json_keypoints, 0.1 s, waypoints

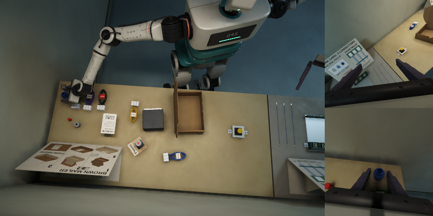R 50 -897 22, -25 -68 -69, -94 35 0, 61. L 461 342 319, 65 -42 -64, -69 -68 -26, 128. Base. Camera 601 -433 1256, -25 7 -96, 25 97 1
{"right": {"points": [80.6, -816.0, 105.2, 88.1, -911.2, 22.2, 12.5, -883.1, 22.3]}, "left": {"points": [383.2, 391.9, 395.9, 410.0, 292.1, 300.0, 512.1, 392.0, 338.7]}, "base": [0.0, 0.0, 0.000]}

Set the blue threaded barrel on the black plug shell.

{"right": {"points": [80.0, -816.4, 106.3, 69.5, -904.1, 22.5, 31.3, -890.1, 22.6]}, "left": {"points": [383.2, 391.9, 396.2, 409.9, 292.1, 300.2, 512.0, 392.0, 339.0]}, "base": [0.1, -0.1, 0.000]}
